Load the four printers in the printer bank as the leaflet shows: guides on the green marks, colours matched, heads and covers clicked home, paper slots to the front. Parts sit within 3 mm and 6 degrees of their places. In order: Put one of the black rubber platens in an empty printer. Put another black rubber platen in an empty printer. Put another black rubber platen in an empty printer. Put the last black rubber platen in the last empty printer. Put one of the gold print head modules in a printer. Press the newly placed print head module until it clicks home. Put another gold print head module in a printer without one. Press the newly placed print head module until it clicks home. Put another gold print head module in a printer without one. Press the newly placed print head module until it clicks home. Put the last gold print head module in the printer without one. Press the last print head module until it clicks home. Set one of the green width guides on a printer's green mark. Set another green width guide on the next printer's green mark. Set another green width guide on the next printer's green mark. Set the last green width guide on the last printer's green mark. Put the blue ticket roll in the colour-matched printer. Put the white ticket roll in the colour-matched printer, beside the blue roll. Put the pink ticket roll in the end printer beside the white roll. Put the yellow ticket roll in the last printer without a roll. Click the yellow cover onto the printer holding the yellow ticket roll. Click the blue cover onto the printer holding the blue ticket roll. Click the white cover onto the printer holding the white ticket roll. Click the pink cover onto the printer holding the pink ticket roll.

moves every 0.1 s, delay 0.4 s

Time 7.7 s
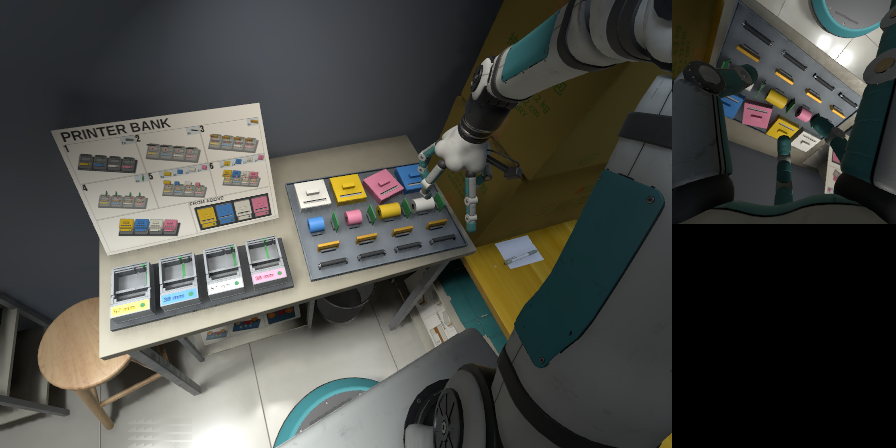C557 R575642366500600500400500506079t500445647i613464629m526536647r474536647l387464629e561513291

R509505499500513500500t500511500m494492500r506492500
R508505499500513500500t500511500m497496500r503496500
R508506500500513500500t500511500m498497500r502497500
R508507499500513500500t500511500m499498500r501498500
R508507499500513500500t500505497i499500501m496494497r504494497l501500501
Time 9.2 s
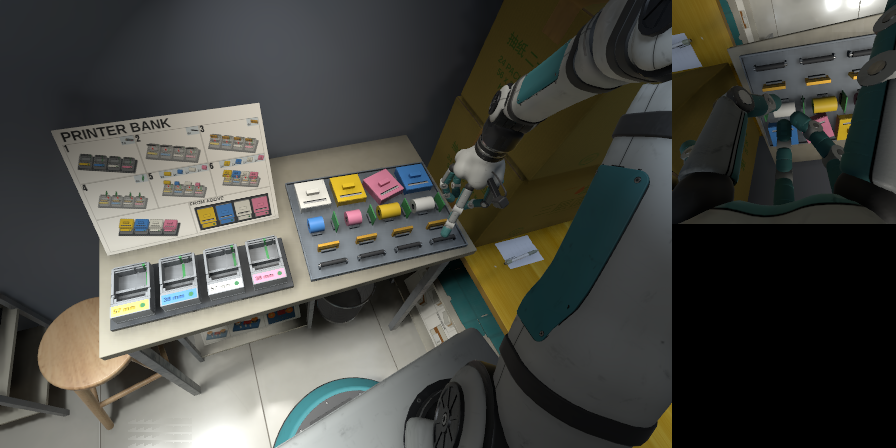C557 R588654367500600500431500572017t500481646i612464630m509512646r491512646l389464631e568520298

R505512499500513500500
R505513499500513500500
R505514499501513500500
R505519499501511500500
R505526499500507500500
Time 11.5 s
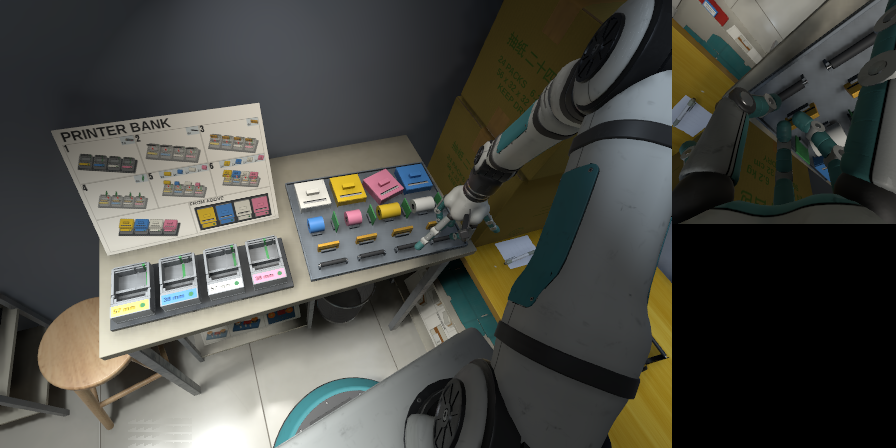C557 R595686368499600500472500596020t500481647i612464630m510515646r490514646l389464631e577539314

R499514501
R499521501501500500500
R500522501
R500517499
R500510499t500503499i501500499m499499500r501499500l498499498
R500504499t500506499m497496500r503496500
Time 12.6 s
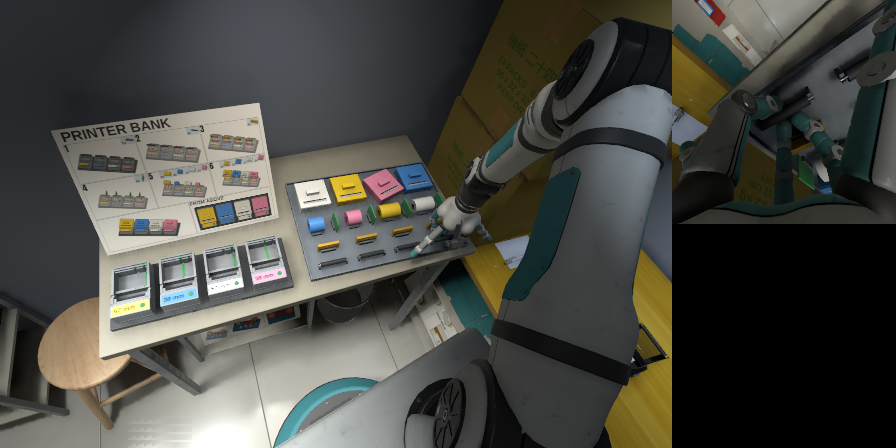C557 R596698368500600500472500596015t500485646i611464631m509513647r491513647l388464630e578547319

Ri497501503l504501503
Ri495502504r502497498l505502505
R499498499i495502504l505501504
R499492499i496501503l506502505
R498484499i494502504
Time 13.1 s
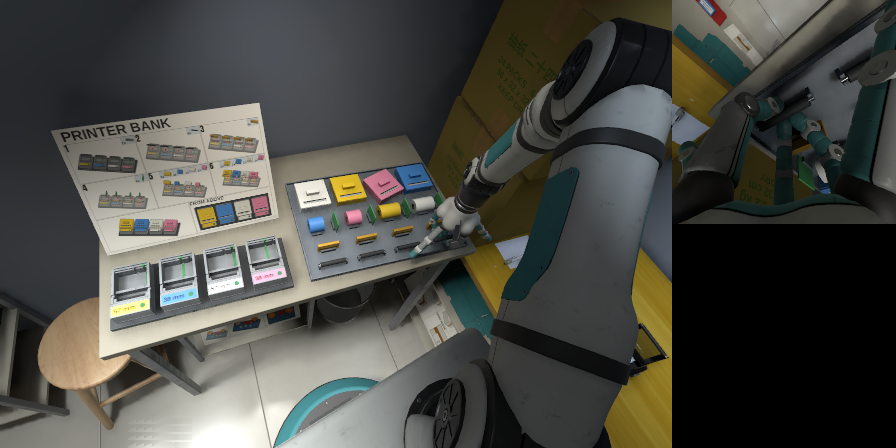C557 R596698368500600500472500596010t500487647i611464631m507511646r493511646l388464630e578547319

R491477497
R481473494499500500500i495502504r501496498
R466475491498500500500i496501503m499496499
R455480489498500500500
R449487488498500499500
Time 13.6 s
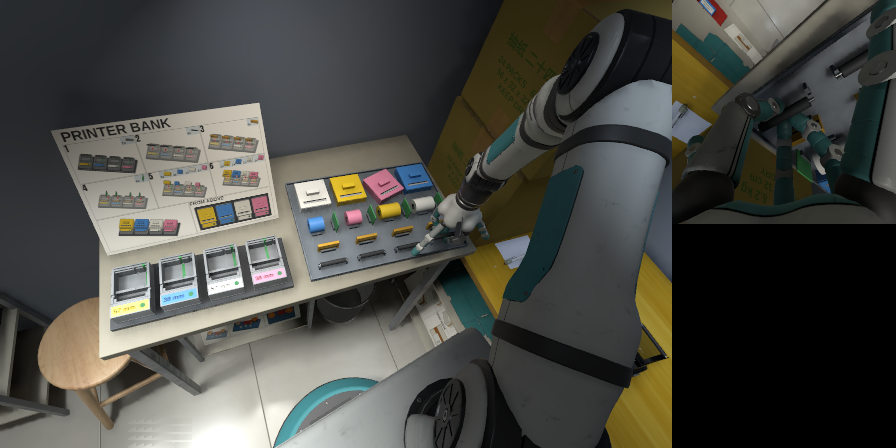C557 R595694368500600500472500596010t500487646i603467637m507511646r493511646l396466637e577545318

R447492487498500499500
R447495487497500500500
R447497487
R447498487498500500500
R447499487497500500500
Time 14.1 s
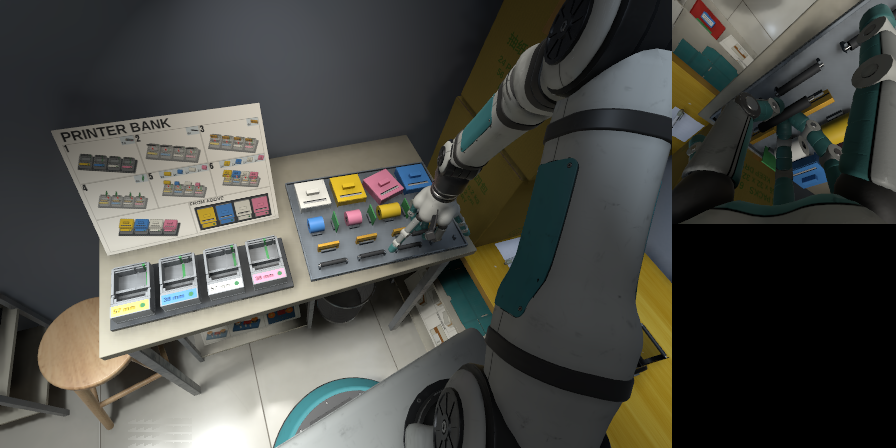C557 R574684363502600497472503596010t500487646i598468641m507511647r492511646l397467638e565534314

R447500488497500500500
R447500487497499500500
R447499487497499500500
R447499487497500500500
R447499488497500500500
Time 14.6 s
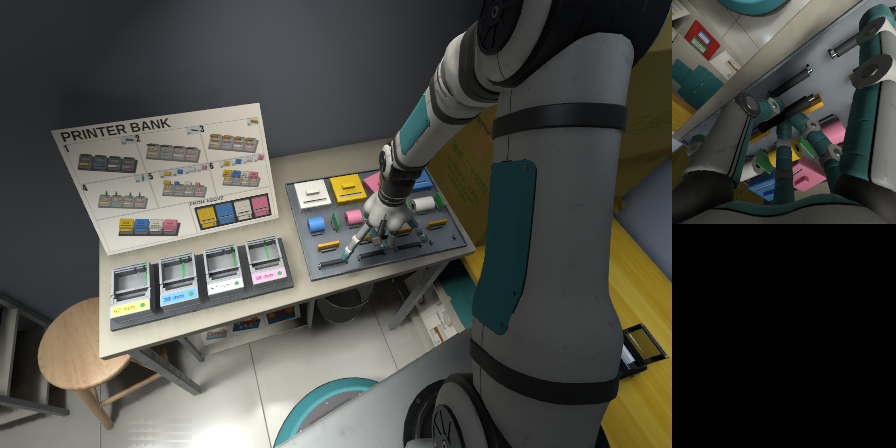C557 R545683355503600493472508596010t500487646i598468641m507511647r492511646l397467638e548530312

R448500488497500500500
R448500488497500501500
R448499488497500501500
R447499488497500500500
R447499487
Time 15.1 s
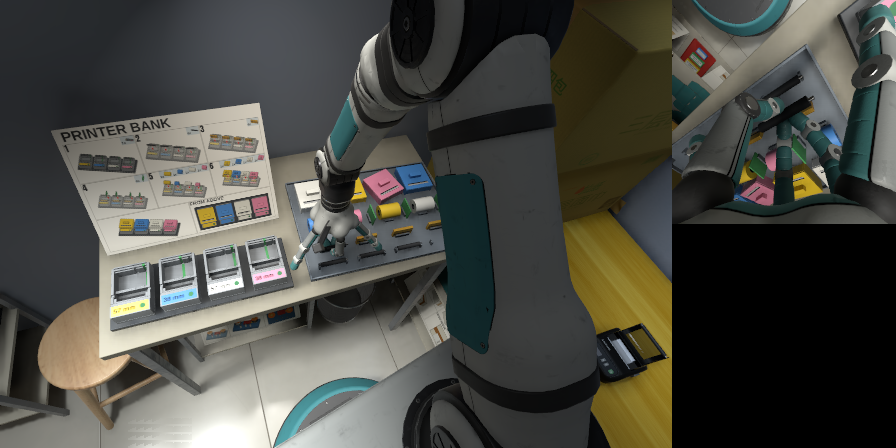C557 R516683347505599488472513595010t500487646i598468641m507511647r492511646l397467638e531531309

R448499488498500500500
R448499488497500500500
R448499488497500500500
R448499488497500500500
R449499488497500501500
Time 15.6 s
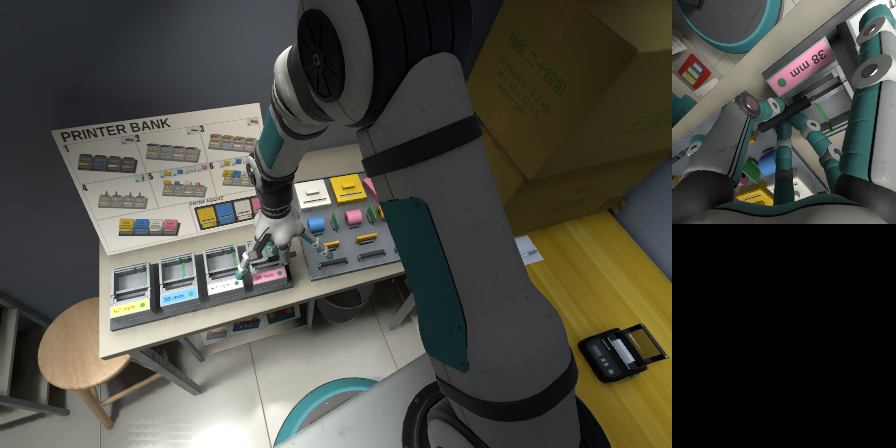C557 R487683340506598483472518594010t500487646i598468641m507511647r492511646l397467638e515534305

R449499488497500501500m498496498r501497499
R448499488497500500500
R448499488
R448499488498500500500
R448499488497500500500
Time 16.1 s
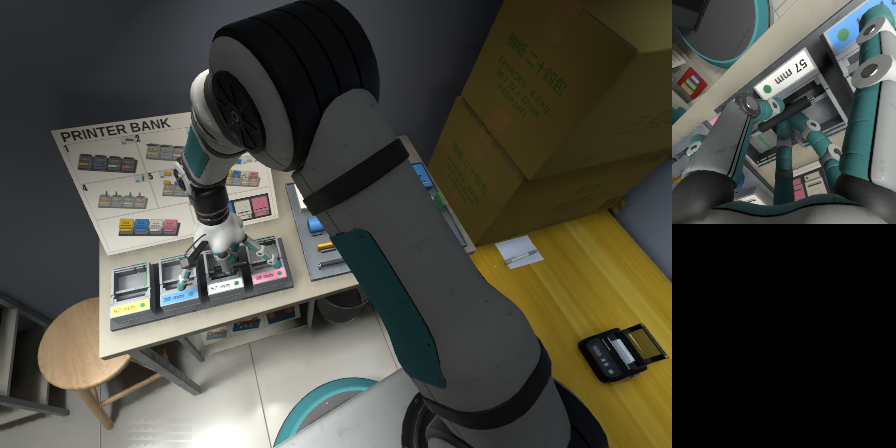C557 R461683333508597478472523593010t500487646i598468641m507511647r492511646l397467638e500542300

R449500488
R451501488498500501500
R457502490498500501500
R465505492
R477507494499500500500
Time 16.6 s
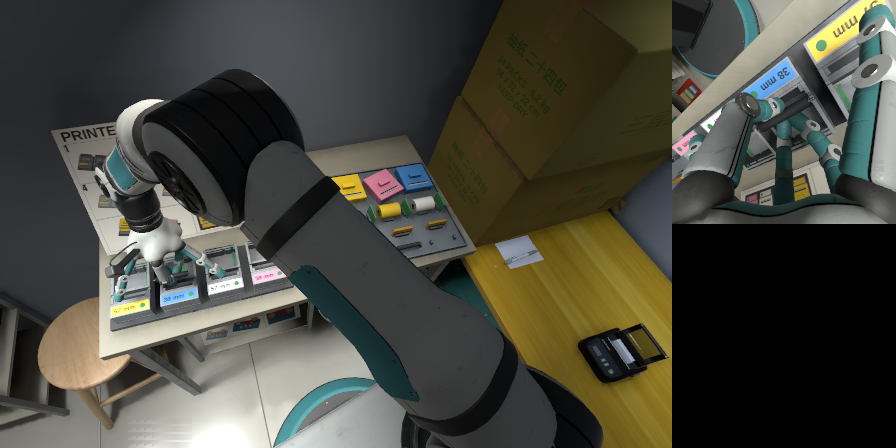C557 R430683325510596473473528592010t500487646i598468641m507511647r492511647l397467638e487554296

R488508496
R496505499
hold
R501499499500500501500
hold
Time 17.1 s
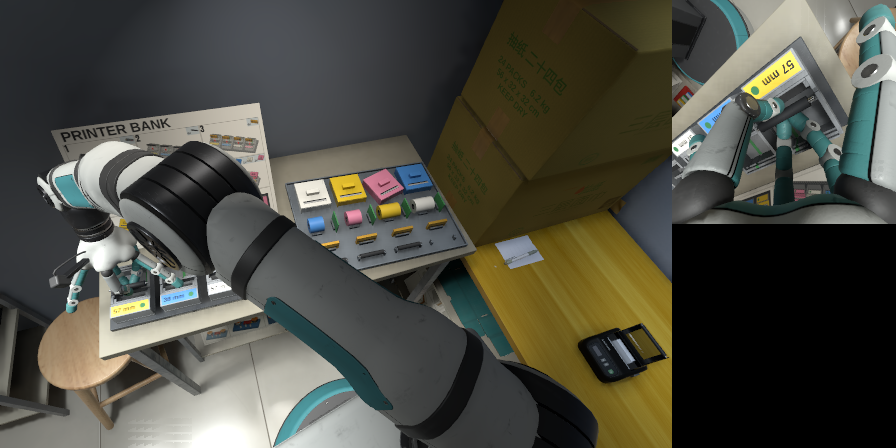C557 R411686319510595471473531591010t500487646i598468641m507511647r492511647l397467638e478571292

hold
R502502499500499501500
R503505498500499502500
R503505498
R501503499
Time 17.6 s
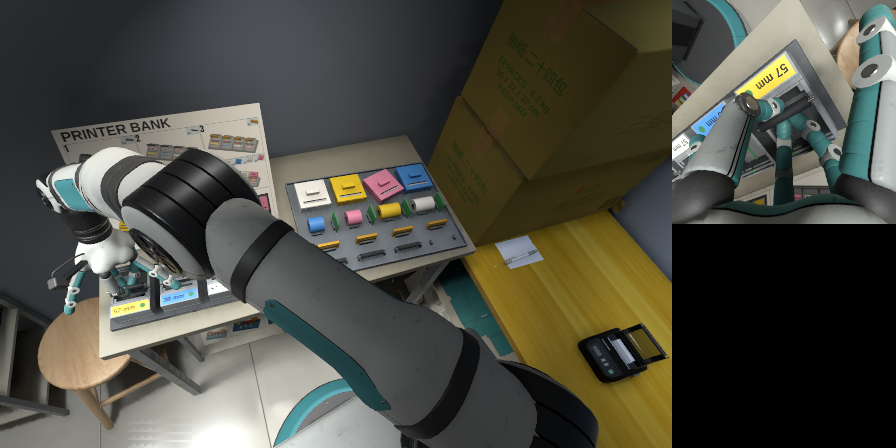C557 R410687319510595471472531591010t500487646i598468641m507511647r492511647l397467638e478573292

R501503499
hold
R502500500
R502500499t500502499
Rt500501499m499499499r500499499
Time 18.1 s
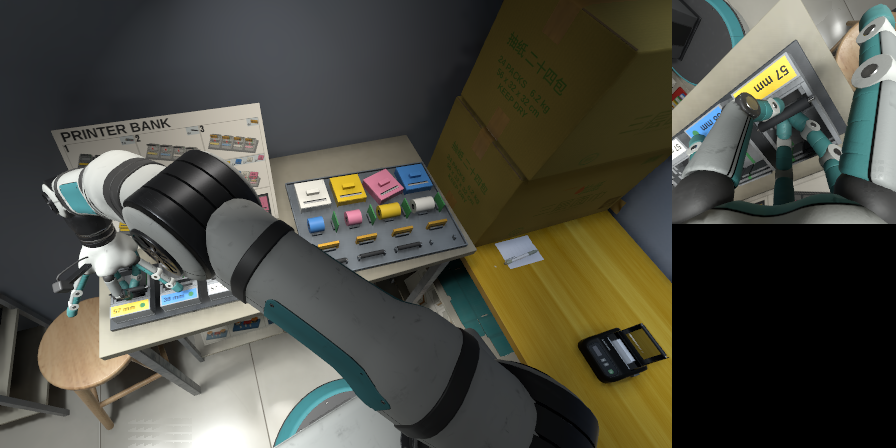C557 R410690319508595471471530591010t500487646i598468641m507511647r492511647l397467638e478574292

Rt500499500m500501500r500501500
Rm501501500r499501500
Rt500499500m501501500r499501500
Rt500498500m501501500r499502500
Rt500496500m502503500r497503500
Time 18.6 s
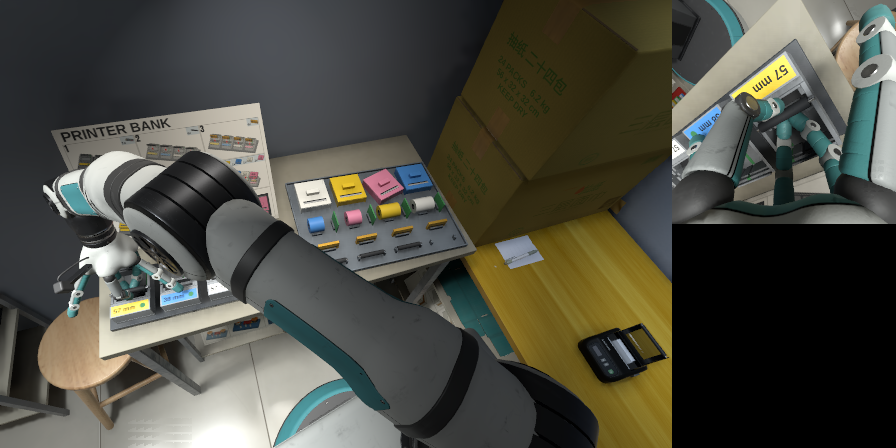C557 R410690319508595471471530591010t500487646i598468641m507511647r492511646l397467638e478574292

Rt500495501m503503501r497503501
Rt500495501m503504501r497503501
Rt500495502r497503501
Rt500495502m503503501r497503501
R501500500r498503502
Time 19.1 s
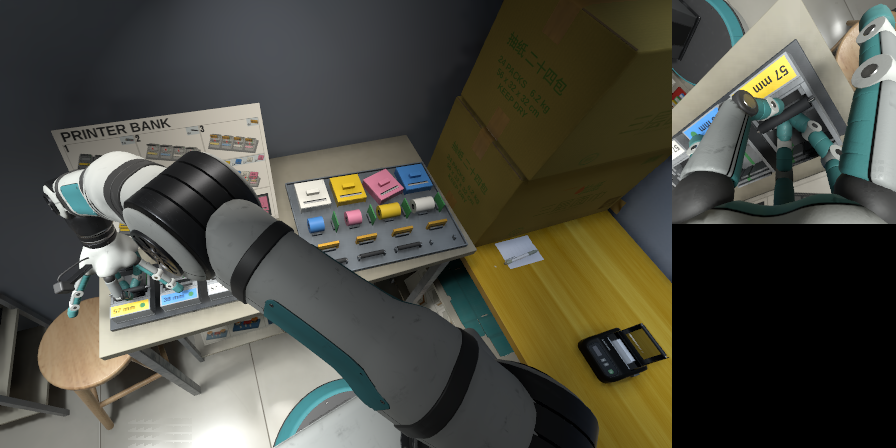C557 R410690319508595471471530591012t500486645i598468641m508512646r492512646l397467638e478574292

R501500500i514495489m502501501r499502501l490497491
R501499500t500504498i512496491m499498499r501499499l493498494
R501493500i504499497r502498499l499499499
R503486500i499501501m498498499l506502505
R512480502501500500500i497501502l506502505
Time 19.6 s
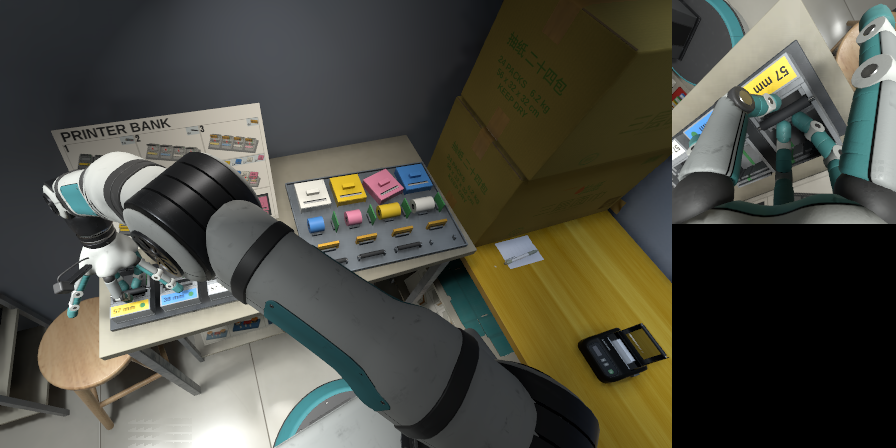C557 R410690319508595471471530591019t500481646i599468640m510514646r489514646l397467638e478574292

R524480504502500500500t500497502i506498494m501502501r499502501l494498494
R538485508
R548492510502500501500i506498495
R553497511502500501500m501501501r499501501
R554498511503500500500l499500499
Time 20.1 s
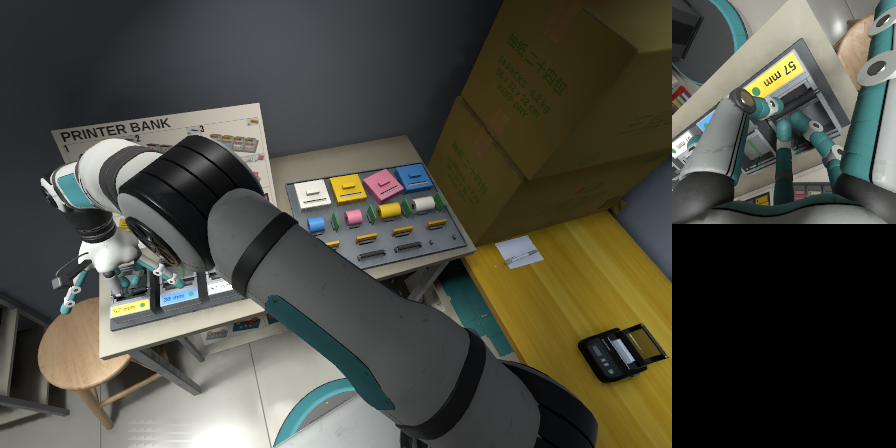C557 R413684319508596472471530591014t500485644i606466635m509512645r491512645l396466637e479569292

R554499511503500500500
R553499511503500500500
R553499511503500500500l500500501
R554498511503500500500
R554498511503500500500l500499500
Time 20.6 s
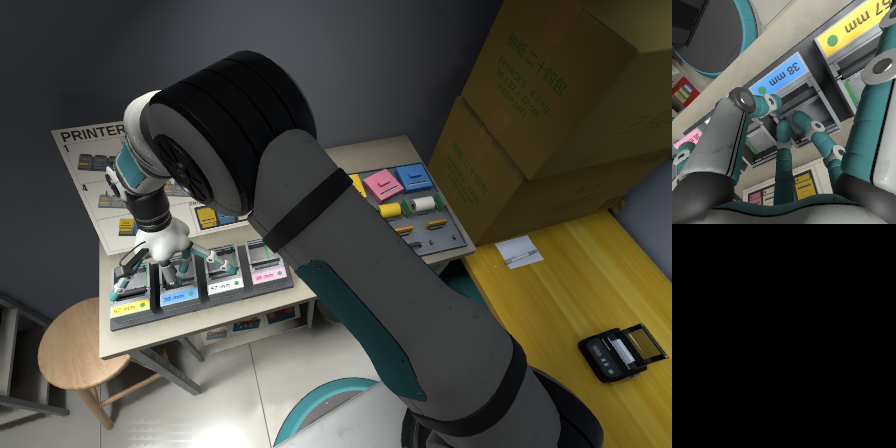C557 R439682326507597476471525592020t500482646i613463629m510514647r490514647l388464629e489550295

R554499511503500500500
R553499511503500500500
R553499511503501501500l498500498
R553499511503501501500
R554499511503500500500
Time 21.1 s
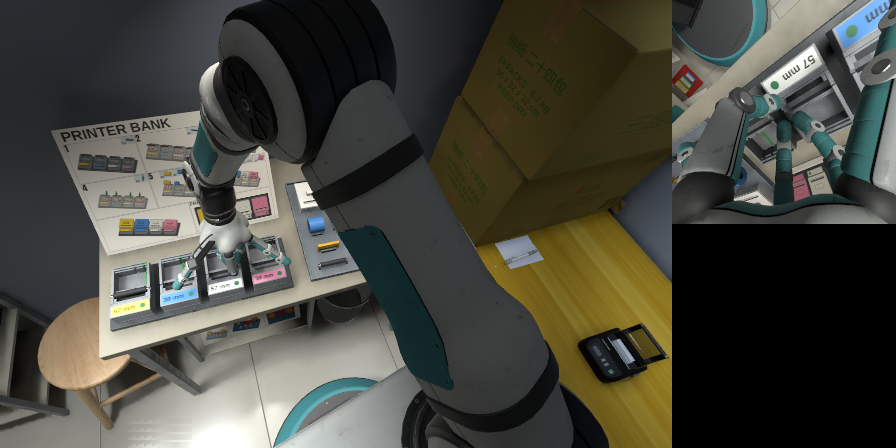C557 R464682333505598481471520593020t500482647i613463629m511514647r490514647l387463629e503539300

R553499511504500500500
R553499510504500500500
R554499511503500500500
R554500511503500500500l496499496
R553499511503500500500
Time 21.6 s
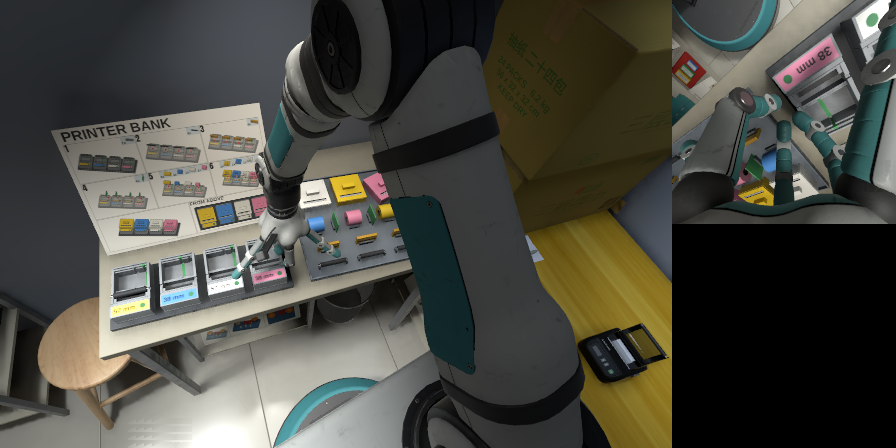C557 R495682341503599486471514595020t500482647i613463629m511514647r490514647l390464632e517532304

R553499511503501500500
R553499510503501500500l497499497
R553499511504500500500
R553499511503500500500
R553500511503500500500
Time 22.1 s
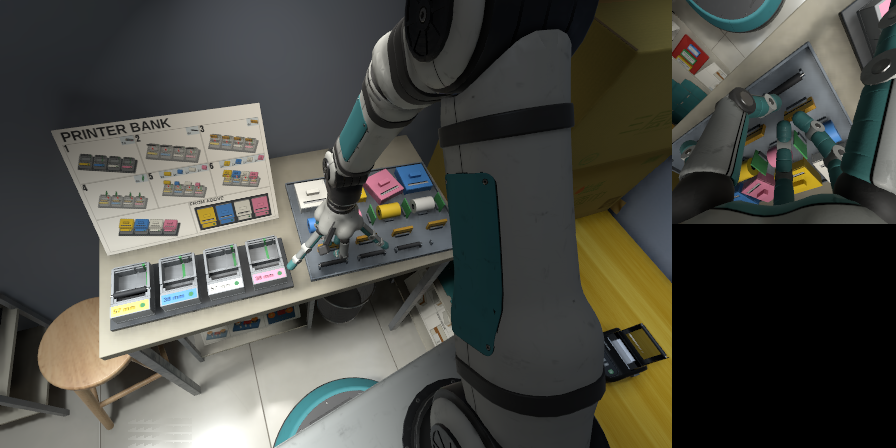C557 R523681348501600492471508595020t500482647i613463629m511514647r490514647l389464631e533529308

R552500511503501500500
R550501510502501500500
R544504509502500500500
R536507507
R523508504
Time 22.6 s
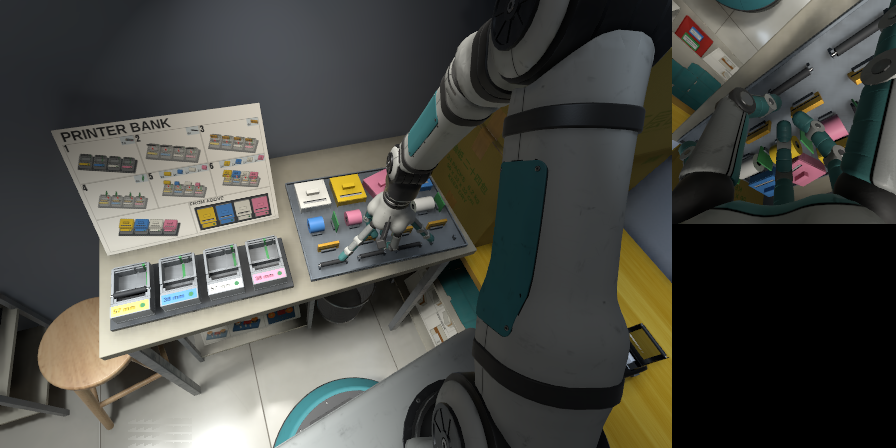C557 R551682356500600498472502596020t500482647i613463629m511514647r490514647l388464630e550528310

R512508502501500499500
R505505500
hold
hold
hold
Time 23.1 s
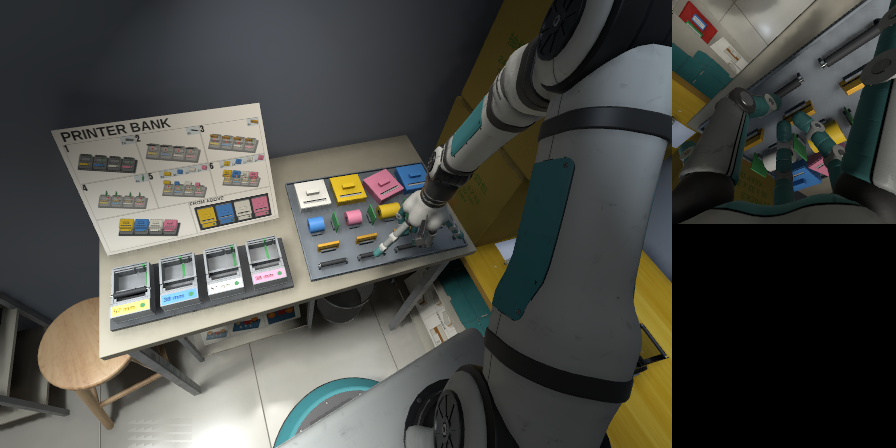C557 R570685361499600500472500596020t500482647i613463629m511514647r489514647l388464630e563532313

R499507499
R498516499
R499521499
R500522499501500500500
R500517498
R500510498t500502500m499498500r501499500l499499499
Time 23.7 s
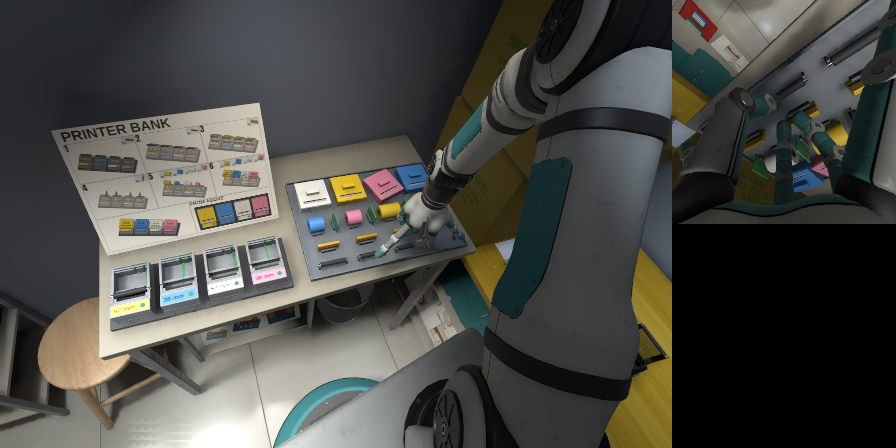C557 R571686361500600500472499596020t500482647i613463629m511514647r490514647l388464630e563534314

R500505499t500505500m497496500r503496500
Rm497496500
R500500499t500505500m497496500r503496500
Rt500500499m497495500r503496500
Rt500501499m499499499r501499499
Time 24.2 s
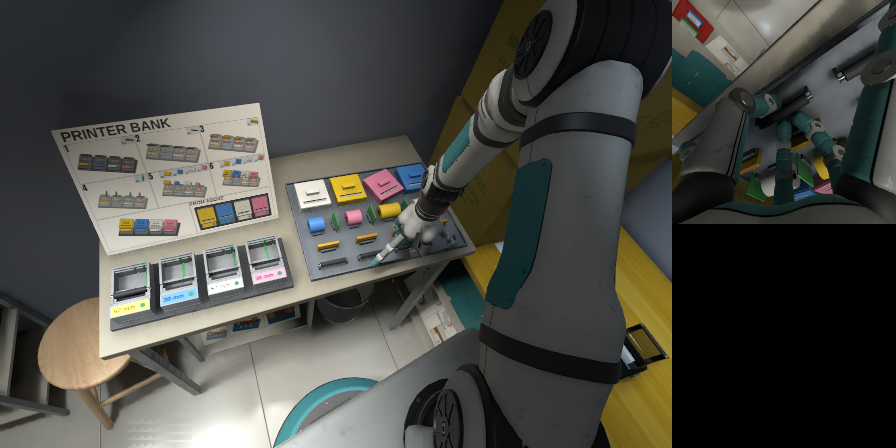C557 R570697361500600501472499596019t500482647i613463629m510514647r490514647l388464630e564541320

Rt500505497i499500501m498497497r502497497l501500501
Rt500507497i496501504m498497497r502497497l504501503
Ri494502505l505502505
R500498499t500505498i494502505l505502505
R500492499i495502504l506502505
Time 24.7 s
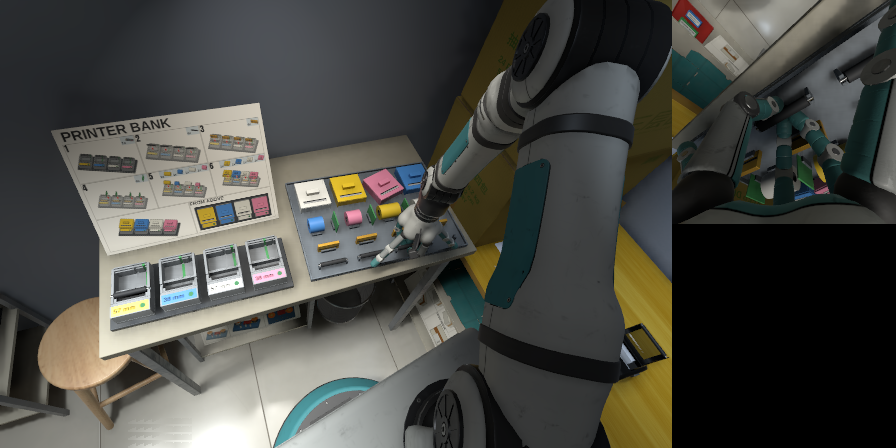C557 R570698361500600501472499596011t500485647i613463629m508510648r493510648l388463629e564542320

R499485499i494502504l503501503
R492478497499500500500
R482473495i495502504l499500499
R468475493498500499500i496501503
R456480490497500499500l501501501
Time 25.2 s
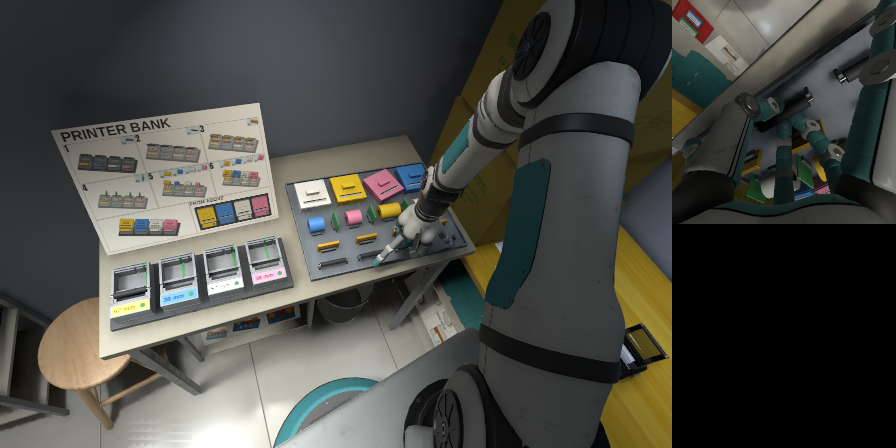C557 R570698361500600501472499596010t500487647i607465635m507510647r493510646l392465634e564541319

R450487489497500499500m498496498l503501502
R448491488497500500500
R448495488497500500500l501500501
R448497488496500500500l502500501
R448498489496500500500
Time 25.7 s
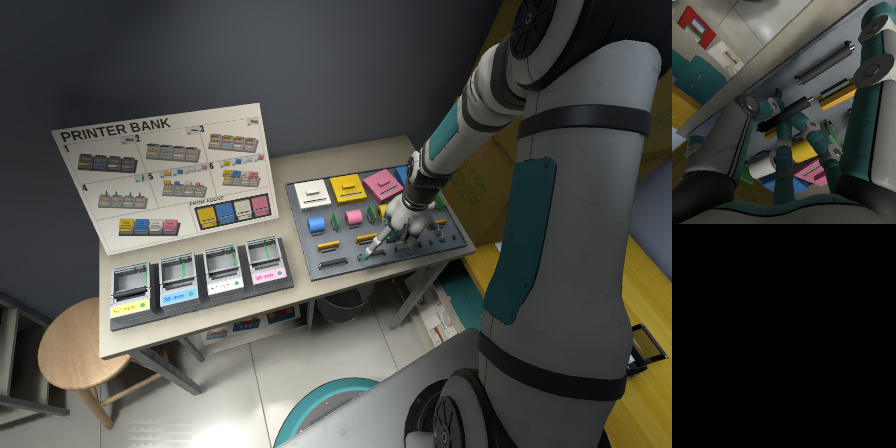C557 R558685358501600498472502596010t500487647i599468640m507510647r493510646l396466637e555531313

R448499489496500500500r501496499l500500499
R447500488497500500500l501501500
R447499488497500500500r501496498l502501501
R448499488496499500500
R449500489496499500500
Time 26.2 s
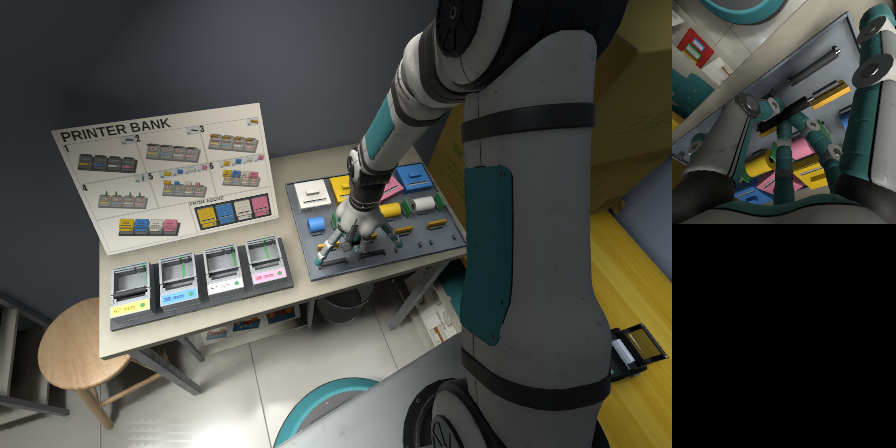C557 R532683351503600493472508596010t500487647i598468640m507510647r493510646l399467639e538530310

R449500489496500500500
R448499489496500500500
R448499489496500500500
R449499489496500500500
R449499489497500500500
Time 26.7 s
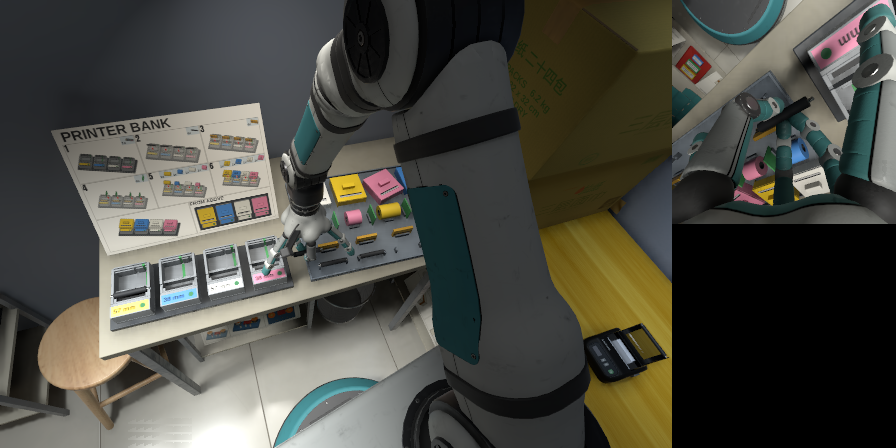C557 R501683343505599486471515595010t500487647i598468640m507510647r492510646l402468640e521532307

R449499489497500500500
R449499489497500500500
R449500489497500500500
R449500489497500500500
R451501489497500500500
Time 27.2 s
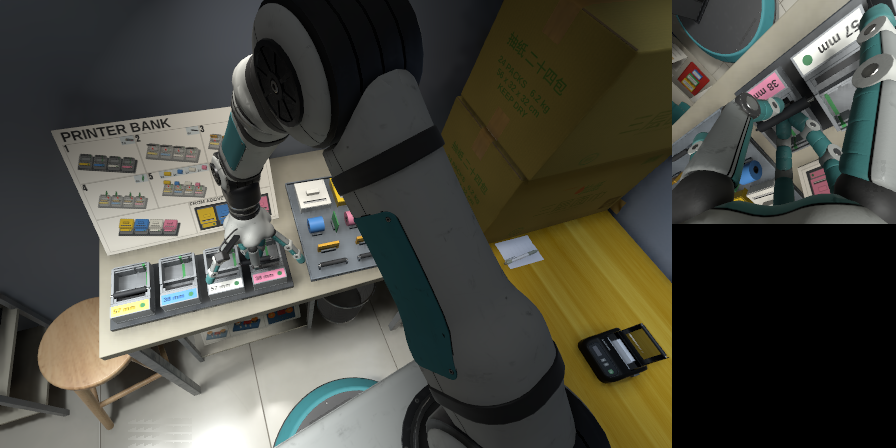C557 R472683336507598479472522593010t500487647i598468640m507510647r492510646l402468640e506539303

R458503490497500500500
R466505492
R477507495499500501500
R488508497499500501500
hold
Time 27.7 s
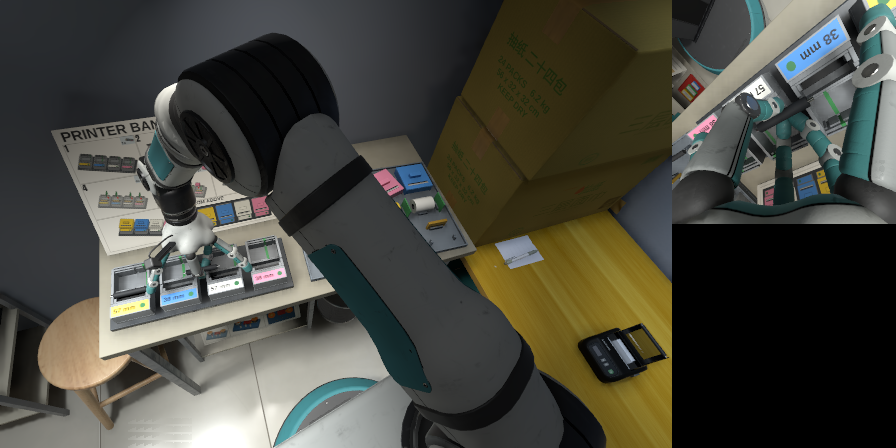C557 R447683330509596474472527592010t500487647i598468640m507510647r492510646l402468640e492550299

R500501499
hold
hold
hold
hold
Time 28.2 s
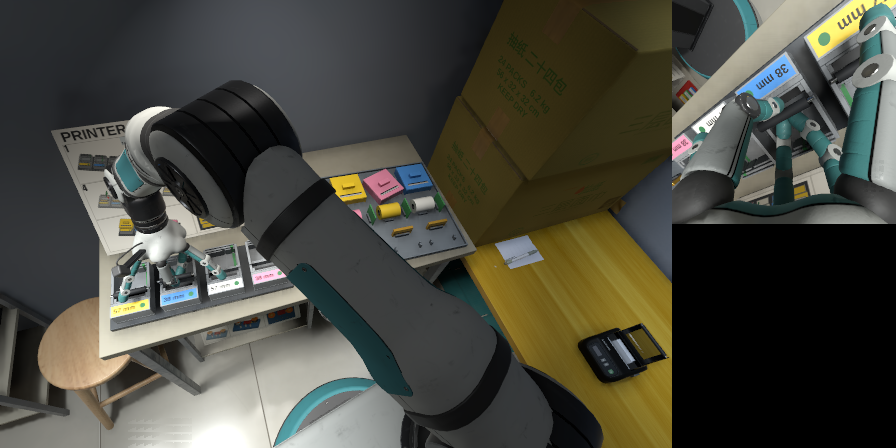C557 R433687326509595471472530591010t500487647i598468640m507510647r492510646l402468640e487558298

R503498501
hold
hold
R502499500
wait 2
R501502498500499500500
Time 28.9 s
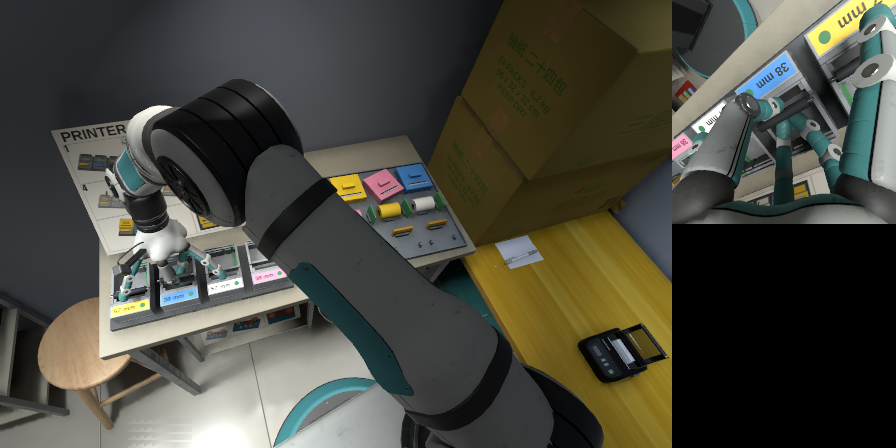C557 R433687327509595471472530591010t500487647i598468640m507510647r492510646l402468640e487558298

R500506497
R500506498500499499500
R501505500m499496498r501497498
R502503500
R502502499
hold
Rt500504498m500497499r501498499
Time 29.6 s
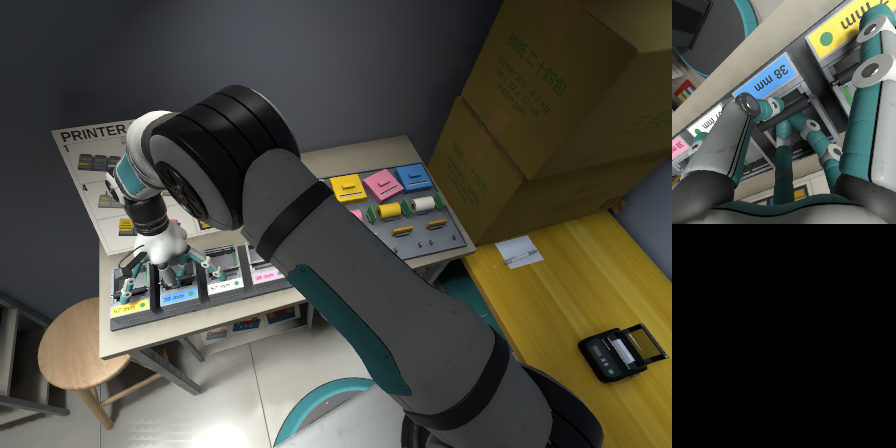C557 R433689326509595471471530591010t500487647i598468640m507510647r492510646l402468640e486560298

Rt500501500m500499500r500499500
Rt500499500m500501500r499500500
Rm501501500r499501500
Rt500498500m501501500
Rt500498500m501501500r499501500
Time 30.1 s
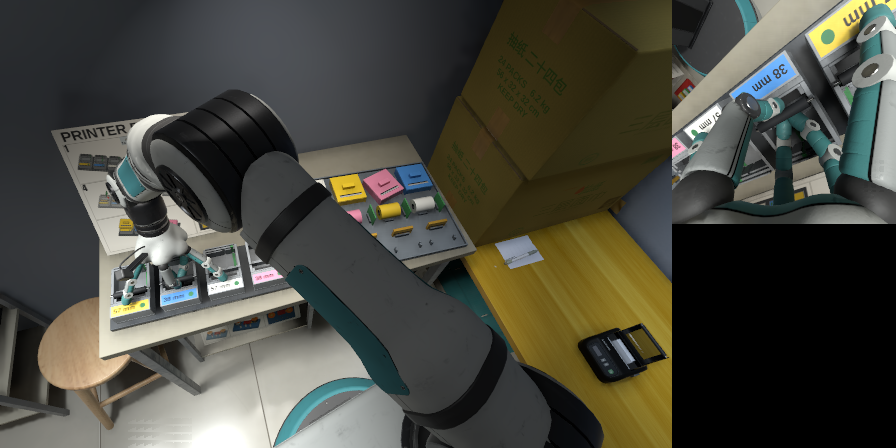C557 R433690326510595472471530591010t500487647i598468640m507510646r492510646l402468640e486561298

Rt500495500m503503500r498503500
Rt500495501m503504501r497503500
Rt500494501m503504501r497503500
Rt500494502m503503501r497503501
hold
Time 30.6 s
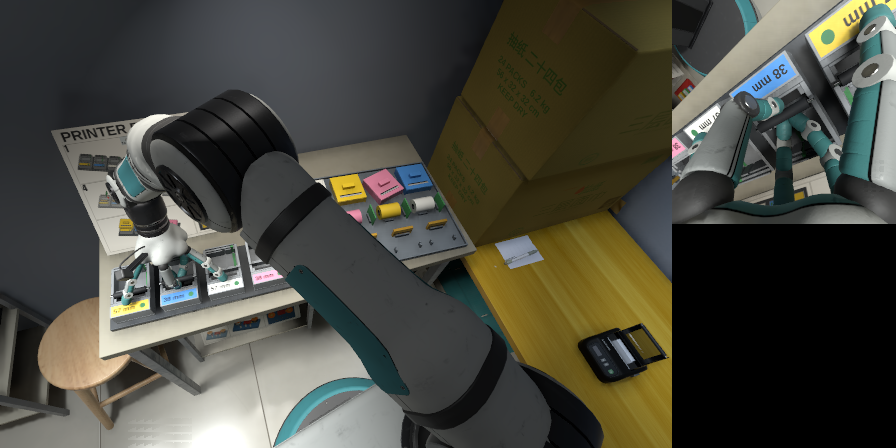C557 R433690326510595472471530591011t500486646i598468640m507511646r492511646l402468640e486561298

Rt500496502i514496489l485495489
Rt500498501m500500501r500501500l486495489
Rt500501500i507498495m498498499r502499499l494498495
Ri496501503l504501503
R501499499l506502505
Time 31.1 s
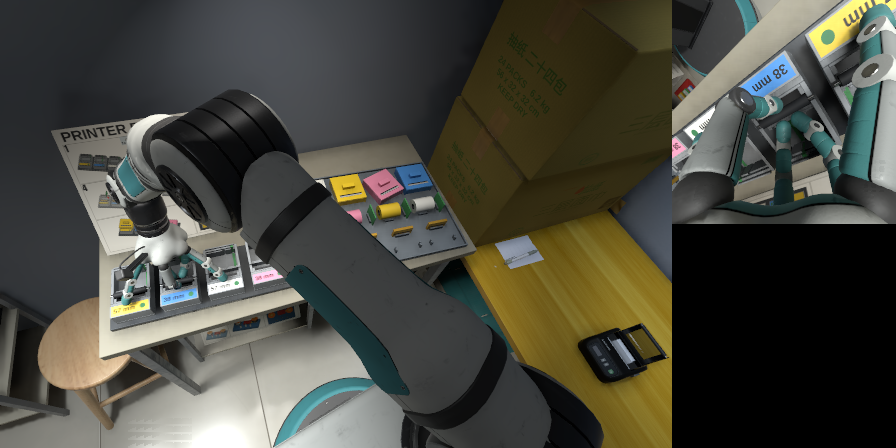C557 R433690326510595472471530591017t500484645i598468640m510513646r489514645l402468640e486561298

R501493500l505502504
R503486500i495502504r500499500l506502504
R512481502t500497502i508497493m502503502r499501502l491497493
R523481504501500501500m502503502l491497493
R535485507502500501500l491497493
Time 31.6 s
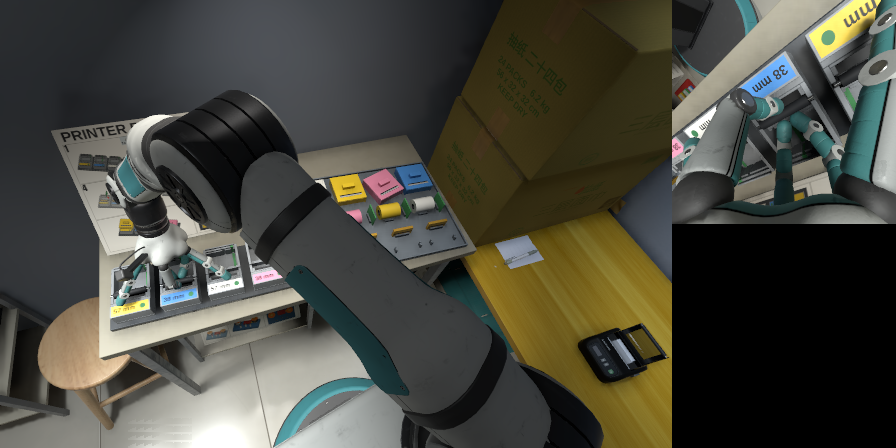C557 R433690326510595471471530591014t500486645i606466635m509512645r491513645l394465635e486561298

R545492508503500501500
R551497509504500501500t500499500
R553498510504500501500
R553498510504501501500
R552499510504501500500
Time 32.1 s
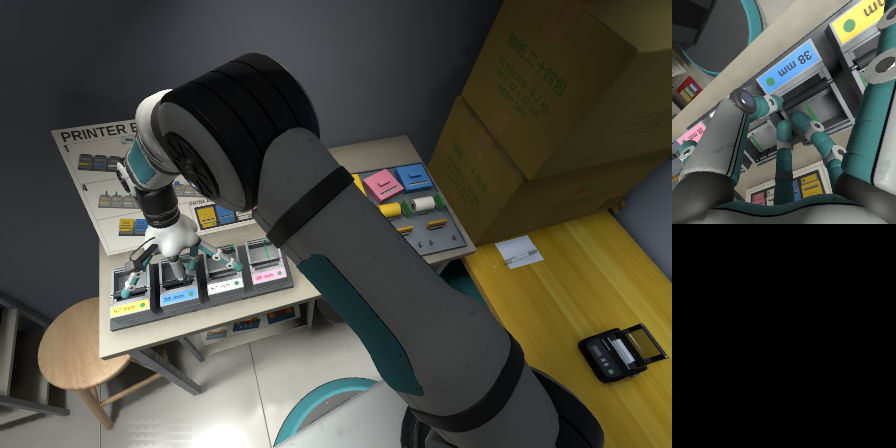C557 R442682328509596473471528591019t500483647i611464630m510514647r490514647l389464631e491550298

R552499510504500500500
R552499509504500501500
R553499509505500501500
R553499510505500501500
R552499510504500501500
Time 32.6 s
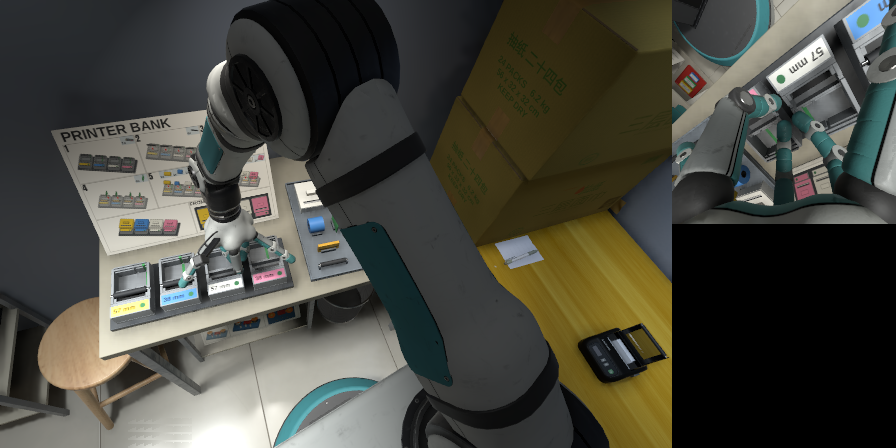C557 R469682335506598480471521593019t500482646i612463629m510514647r490514647l387463629e505539301

R552499509504501500500
R552499509505501500500
R553499509505500501500
R553499510504500501500
R552499510504500500500
